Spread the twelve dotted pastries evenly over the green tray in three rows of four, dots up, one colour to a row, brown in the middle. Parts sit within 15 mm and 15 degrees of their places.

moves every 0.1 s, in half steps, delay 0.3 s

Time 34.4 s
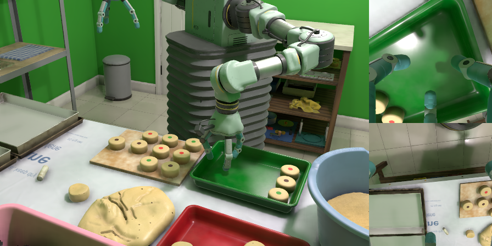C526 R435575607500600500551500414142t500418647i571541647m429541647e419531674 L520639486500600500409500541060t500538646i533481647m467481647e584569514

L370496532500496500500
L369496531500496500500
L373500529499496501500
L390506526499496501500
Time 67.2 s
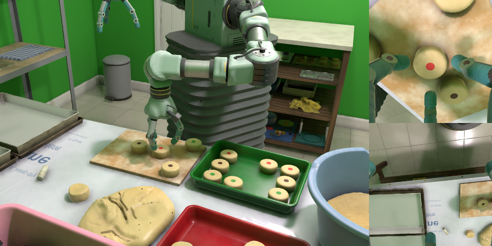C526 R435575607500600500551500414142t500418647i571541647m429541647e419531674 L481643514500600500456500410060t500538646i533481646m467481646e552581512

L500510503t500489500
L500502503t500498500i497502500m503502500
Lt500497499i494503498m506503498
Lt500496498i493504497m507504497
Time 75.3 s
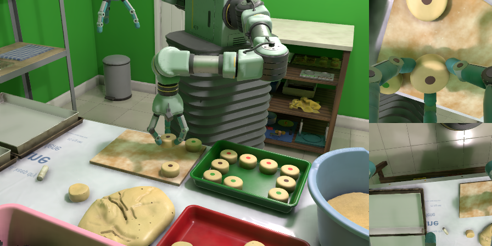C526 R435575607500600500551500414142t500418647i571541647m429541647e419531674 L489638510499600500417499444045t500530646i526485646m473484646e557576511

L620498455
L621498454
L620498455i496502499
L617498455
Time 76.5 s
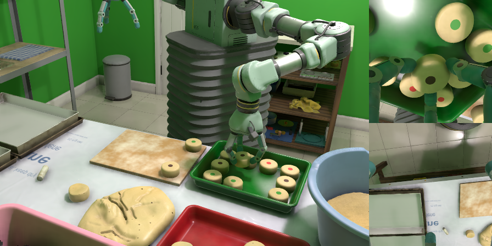C526 R435575607500600500551500414142t500418647i571541647m429541647e419531674 L540641490500600500417500444044t500530646i525486646m473485646e602564521

L500546503
L499558504
L500550503
L500532503i498502499m506506497
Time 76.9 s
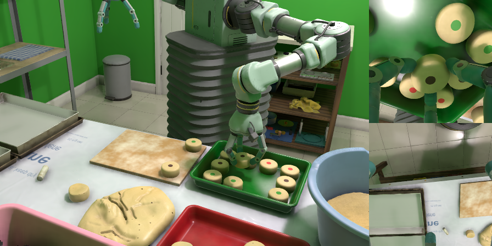C526 R435575607500600500551500414142t500418647i571541647m429541647e419531674 L540644490500600500417500444044t500530646i525486646m473485646e601565521

L503518503
L500506503
Lt500496499m504505499
L500498503t500499500i499501500m501501500
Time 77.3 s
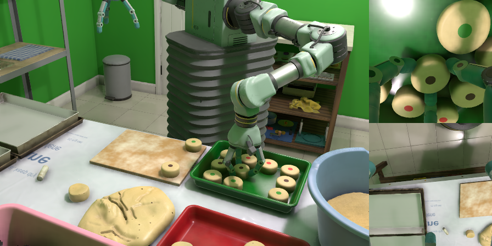C526 R435575607500600500551500414142t500418647i571541647m429541647e419531674 L540652490500600500417500444044t500530646i526486646m473485646e599566520

L500492503t500501500i500499500m499500500
L500474503t500502500i501499500m498499500
L497450506500502500500t500503500i502499500m498499500
L482432521500512500500
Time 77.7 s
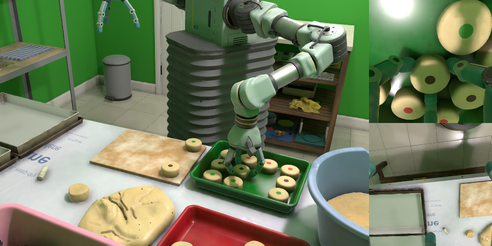C526 R435575607500600500551500414142t500418647i571541647m429541647e419531674 L540652490500600500417500444046t500531646i527485646m472484646e599566520

L462430544500524500500
L438450568500532500500t500501500i501499500
L421470583500534500500t500504500i504497500m497497500
L413488591500534500500t500504500m496497500
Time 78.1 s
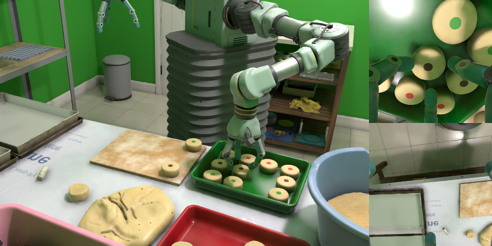C526 R435575607500600500551500414142t500418647i571541647m429541647e419531674 L538643493500600500414500450051t500534647i529484646m470484646e600565521

L410496594500532500500i504497500
L412498595500532500500
L413500594500532500500e412530472
L424506583500534500500
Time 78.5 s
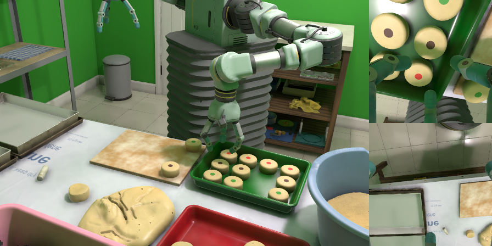C526 R435575607500600500551500414142t500418647i571541647m429541647e419531674 L523639508500600500405499469059t500538647i532482646m467481646e592568517

L438512566500532500500
L464512540500522500500
L485506521
hold
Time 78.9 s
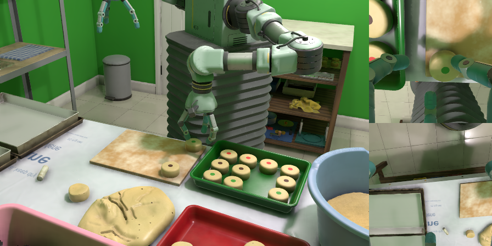C526 R435575607500600500551500414142t500418647i571541647m429541647e419531674 L509640522500600499401500489061t500538647i534481646m467481646e578573513

hold
hold
L500514500
L500532500
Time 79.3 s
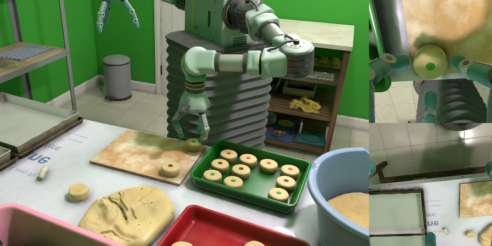C526 R435575607500600500551500414142t500418647i571541647m429541647e419531674 L507642525500600500400500493061t500538647i534481646m467481646e576575512

L500542503
L501538504t500496500i497502500m503502500
L500522503500500500500t500488500i490506500m510506500
L501510501
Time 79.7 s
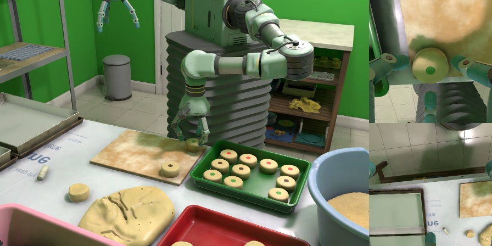C526 R435575607500600500551500414142t500418647i571541647m429541647e419531674 L507646524500600500400500493061t500538647i534481646m467481646e575576513

Lt500495500i495503500m505503500
Lt500498499i498501499m502501499
L501500501t500495498i494504498m507504498
L501496501t500493497i492505497m508505497
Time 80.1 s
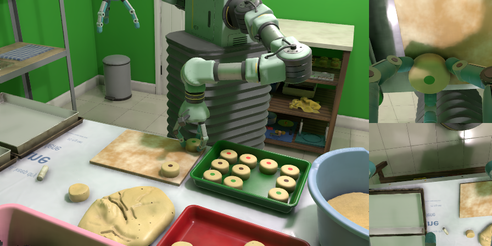C526 R435575607500600500551500414142t500418647i571541647m429541647e419531674 L506650525500600500400500493047t500530647i528484647m472484647e575578513

L501478501
L504456499t500494498
L515440481
L532438462
L552454433
L564472415
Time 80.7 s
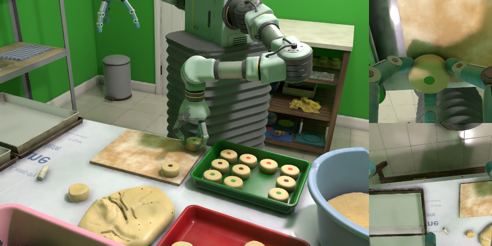C526 R435575607500600500551500414142t500418647i571541647m429541647e419531674 L507646524500600500400500493045t500529646i527484646m473484646e576575513

L571488402
L573494400
L574496399
L573496400
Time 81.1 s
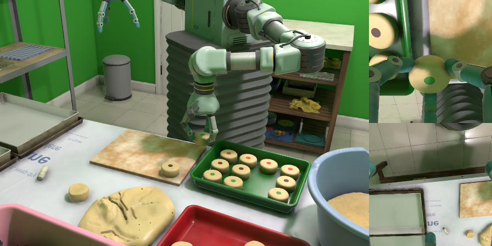C526 R435575607500600500551500414142t500418647i571541647m429541647e419531674 L516638512500600500400500493044t500529646i527485646m474485646e587570515

L573496400
L574496402
L576496400
L573498403
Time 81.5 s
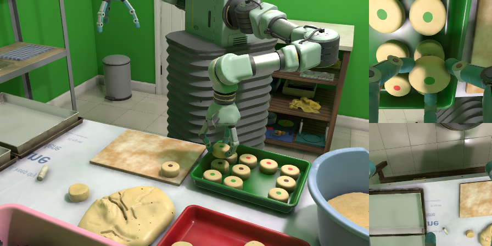C526 R435575607500600500551500414142t500418647i571541647m429541647e419531674 L529638493500600500400500493044t500529646i526485646m474485646e595567518

L563506413
L552512430
L532510459
hold
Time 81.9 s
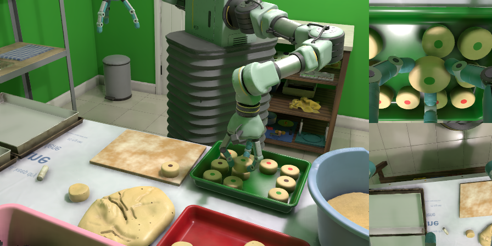C526 R435575607500600500551500414142t500418647i571541647m429541647e419531674 L542639475500600500400500493043t500529646i526485646m474485646e596566519

L503498500
hold
hold
L500520503
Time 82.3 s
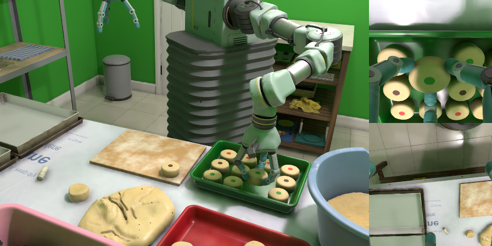C526 R435575607500600500551500414142t500418647i571541647m429541647e419531674 L547641467500600500400500493043t500529646i526485646m474485646e595567518

L501544501
L500558503
L500550503
L500534503
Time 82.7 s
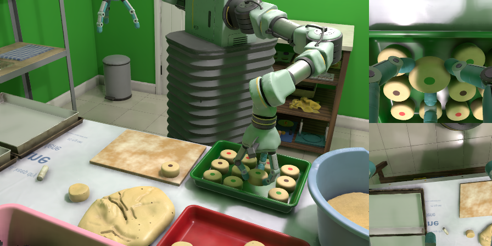C526 R435575607500600500551500414142t500418647i571541647m429541647e419531674 L547643467500600500400500493043t500529646i526485646m474485646e594568518

L500518503
hold
Lt500496499i496503499m504502499
Lt500499500i499501500m501501500
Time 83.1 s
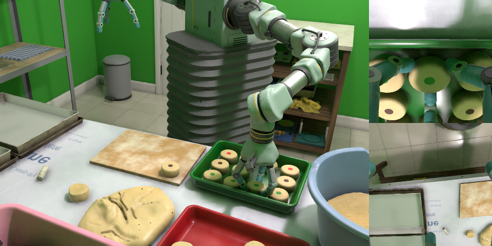C526 R435575607500600500551500414142t500418647i571541647m429541647e419531674 L547652467500600500400500493043t500529646i526485646m474485646e592570517

L501492501t500501500i501500500m499500500
L501472501t500502500i502499500m498499500
L497450503t500503500i503498500m497498500
L476432513500498500500m498499500
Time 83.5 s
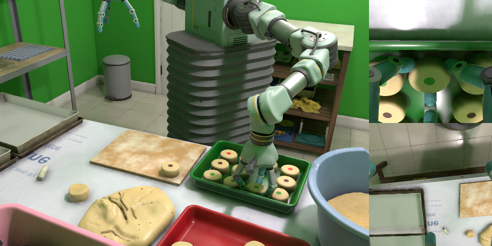C526 R435575607500600500551500414142t500418647i571541647m429541647e419531674 L547652467500600500400500493044t500529646i527485646m474485646e592570517

L448430524t500503500i501499500
L413448537500496500500t500503500
L390470543500496500500t500505500i503498500m496498500e439512476
L377488548500494500500t500505500i504498500e426514475
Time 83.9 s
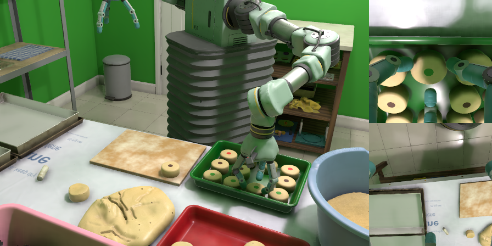C526 R435575607500600500551500414142t500418647i571541647m429541647e419531674 L545644468500600500400500492050t500532646i529483646m471483646e593568517

L375494548
L375496550500496500500m498499500
L377498550500496500500
L376496552500496500500
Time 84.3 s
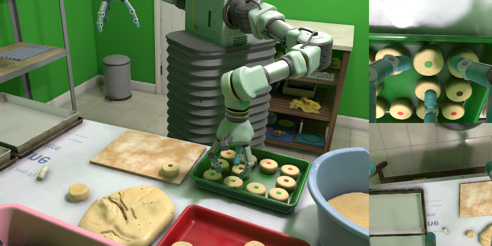C526 R435575607500600500551500414142t500418647i571541647m429541647e419531674 L528639474500600500400500490057t500537646i532482646m468482646e586570515

L379500549500496500500
L393506543500496500500
L417514533499496501500
L451512522499496501500
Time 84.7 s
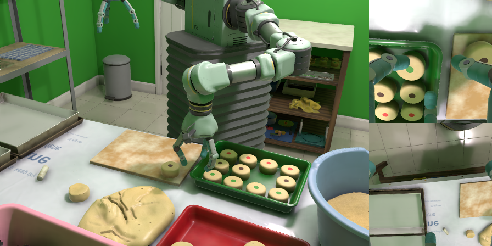C526 R435575607500600500551500414142t500418647i571541647m429541647e419531674 L503639484500600500401500487061t500539646i533481646m467481646e566574511

hold
hold
L503496503500500500500
hold
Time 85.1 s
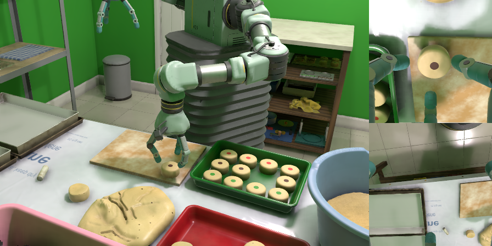C526 R435575607500600500551500414142t500418647i571541647m429541647e419531674 L490641489500600500401500485061t500539646i533481646m467481646e557576511

hold
L500514503
L501532501
L501542501
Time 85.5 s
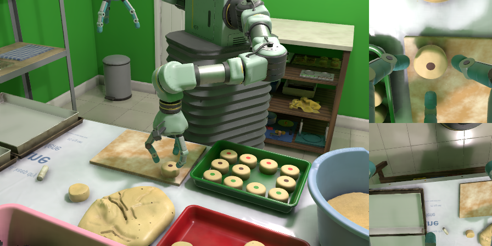C526 R435575607500600500551500414142t500418647i571541647m429541647e419531674 L489642489500600500401500485061t500539646i533481646m467481646e556576511

L501536501t500496500i497502500m503501500
L500522503t500489500i490506500m510505500
L501510504t500489500m510505500
Lt500499500i498501500m502501500
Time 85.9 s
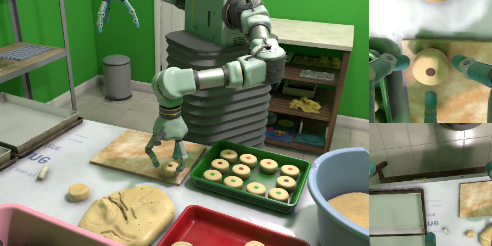C526 R435575607500600500551500414142t500418647i571541647m429541647e419531674 L489647489500600500401500485061t500538646i533481646m467481646e556579511

Lt500497498i496502498m505504498
Lt500495498i493504497m507505497
L500496503m506504498
L500476503t500493499i493504498m508505498
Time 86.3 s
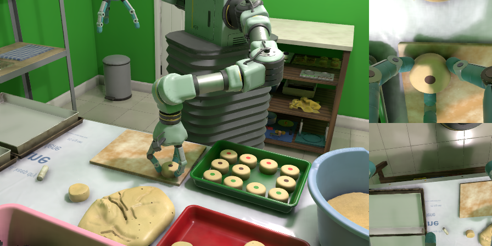C526 R435575607500600500551500414142t500418647i571541647m429541647e419531674 L489649489500600500401500485048t500531647i528484647m472483647e556580511

L506456503
L527438498500496500500t500494498
L555438498500494500500
L583452492500492500500
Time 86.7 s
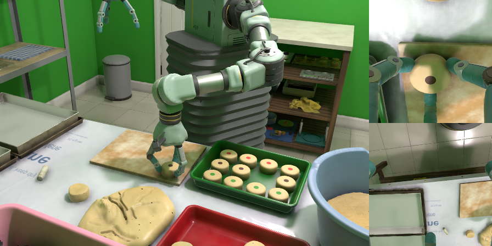C526 R435575607500600500551500414142t500418647i571541647m429541647e419531674 L489649489500600500401500485046t500531646i527485646m473484646e556580511

L600472492500492500500
L612488489500492500500
L613494491500492500500
L613496491500494500500
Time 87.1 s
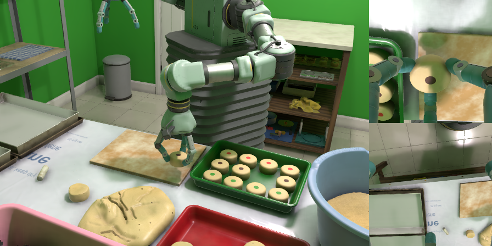C526 R435575607500600500551500414142t500418647i571541647m429541647e419531674 L499639488500600500402500481045t500530646i526485646m474485646e568573511

L613496491500494500500
L613496491501492499500
L613496491501492499500
L613498491500492500500
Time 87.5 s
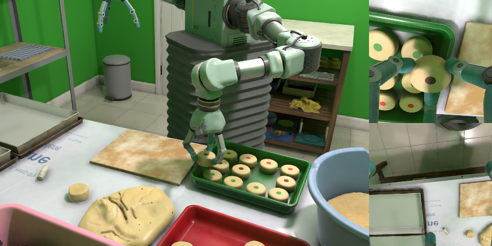C526 R435575607500600500551500414142t500418647i571541647m429541647e419531674 L517638486500600500403500477044t500530646i526485646m474485646e582571513

L613500491500492500500
L602506491500492500500
L585510494500494500500
L554510497500496500500
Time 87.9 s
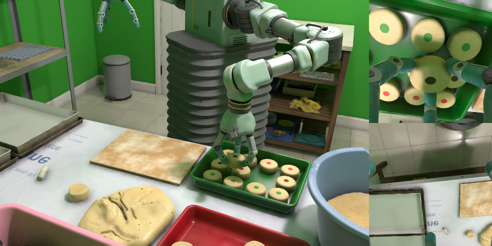C526 R435575607500600500551500414142t500418647i571541647m429541647e419531674 L537638484500600500404500473044t500530646i526485646m474485646e597566519

hold
hold
hold
hold
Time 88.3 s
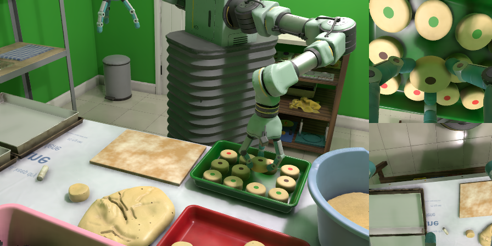C526 R435575607500600500551500414142t500418647i571541647m429541647e419531674 L553640482500600500405500469043t500530646i526485646m475485646e606561524

L500520503
L500544503
L501558504
L500550503
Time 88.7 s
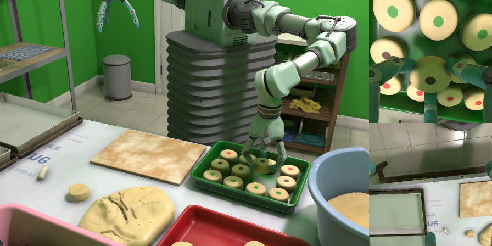C526 R435575607500600500551500414142t500418647i571541647m429541647e419531674 L553641482500600500405500469043t500530646i526485646m475485646e606561524

L500534503
L500518503
L503506503
Lt500496499i496503499m504503498
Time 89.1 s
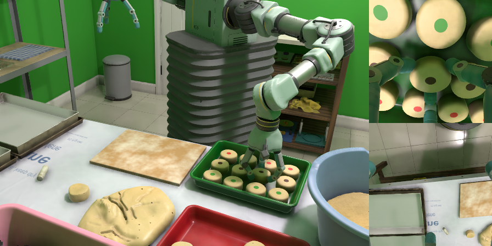C526 R435575607500600500551500414142t500418647i571541647m429541647e419531674 L553651482500600500405500469043t500530646i526485646m475485646e604563522

L500498503t500499500i499501500m501501500
L500492503t500501500i501499500m499499500
L500472503t500502500i502499500m498499500
L500446503t500503500i502499500m498499500
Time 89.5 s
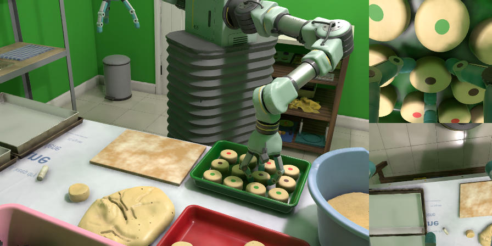C526 R435575607500600500551500414142t500418647i571541647m429541647e419531674 L553652482500600500405500469043t500530646i526486646m475485646e604564522

L500416503m498499500
L497398506i501499500m498499500
L486392509t500501500i501499500m498499500
L472396517t500505500i504497500m495497500
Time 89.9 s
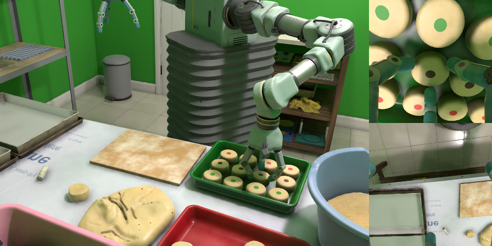C526 R435575607500600500551500414142t500418647i571541647m429541647e419531674 L553647482500600500405500469048t500533646i528484646m473484646e605563523

L448414527t500512501i511494501m490494501
L430434537m491495500
L413462546
L407480549t500502500
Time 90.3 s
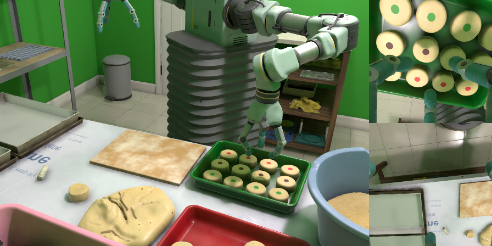C526 R435575607500600500551500414142t500418647i571541647m429541647e419531674 L549627484500600500405500469060t500539646i533481646m467481647e607559524

L410494549
L423496542
L451498527
L477496514
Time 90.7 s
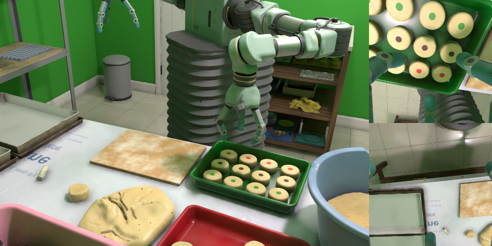C526 R435575607500600500551500414142t500418647i571541647m429541647e419531674 L533622492500600500405500469074t500545647i539478647m461478646e598564519

hold
hold
hold
hold
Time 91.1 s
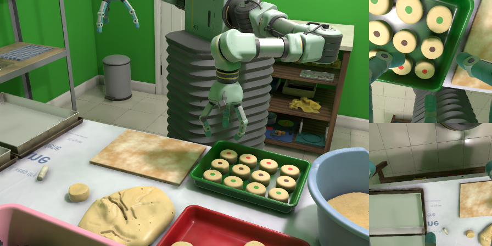C526 R435575607500600500551500414142t500418647i571541647m429541647e419531674 L526622495500600500405500469074t500545647i539478647m461478646e594566517

hold
hold
hold
hold
